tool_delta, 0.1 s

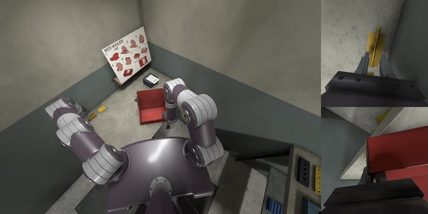R 51 827 428, -10 79 60, -99 0 -16, 13. L -621 819 387, -8 99 7, -76 -10 65, 32. Base. Camera 865, 0 86 51, 100 0 0

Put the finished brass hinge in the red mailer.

R500500501500500500487 L499500521499500500500 B500500500
